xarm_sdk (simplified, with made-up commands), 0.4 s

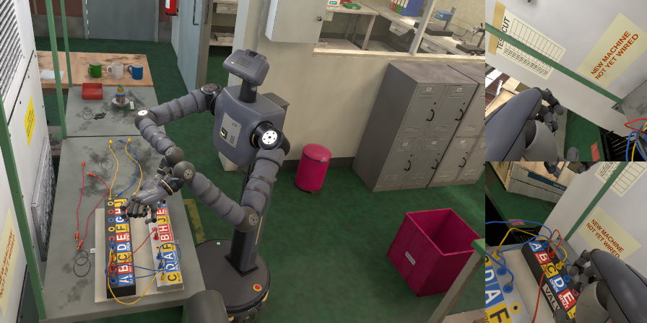R 545 122 192, 15 15 -98, 95 25 18, 35, tips 15 12 111, 15 82 112, 6 44 74, -10 41 66, -21 39 60. L 682 274 315, 43 27 -86, -90 24 -37, 36, tips 16 -12 111, 15 -82 112, 6 -43 74, -10 -40 66, -22 -39 59. Base. Camera 1097 1164 1237, -57 -61 -55, -79 60 14
right.set_servo_cartesian([545.1, 122.1, 192.0, 169.4, -5.8, 105.9])
right.set_gripper_position(314)
right.move_thumb(14.8, 12.3, 111.4)
right.move_index(14.8, 81.7, 111.8)
right.move_middle(6.0, 43.9, 74.2)
right.move_ring(-10.1, 40.6, 65.9)
right.move_little(-21.2, 38.7, 59.8)
left.set_servo_cartesian([682.4, 274.4, 315.1, -156.6, 20.2, -96.4])
left.set_gripper_position(315)
left.move_thumb(15.5, -11.8, 110.6)
left.move_index(15.1, -81.6, 112.4)
left.move_middle(5.7, -43.4, 74.2)
left.move_ring(-10.0, -40.2, 65.8)
left.move_little(-21.5, -39.0, 59.3)
base.move(0.0, 0.0, 0.0)

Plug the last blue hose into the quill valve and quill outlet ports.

right.set_servo_cartesian([514.8, 40.5, 230.9, 165.0, -0.2, 92.6])
right.set_gripper_position(312)
right.move_thumb(14.6, 12.2, 111.6)
right.move_index(15.5, 82.3, 111.8)
right.move_middle(5.8, 43.2, 73.6)
right.move_ring(-10.2, 40.6, 65.1)
right.move_little(-20.9, 38.6, 59.9)
left.set_servo_cartesian([682.6, 274.4, 314.8, -156.6, 20.3, -96.4])
left.set_gripper_position(321)
left.move_thumb(15.0, -11.3, 111.2)
left.move_index(14.8, -81.9, 112.4)
left.move_ring(-10.0, -40.3, 65.5)
left.move_little(-21.2, -38.8, 59.2)
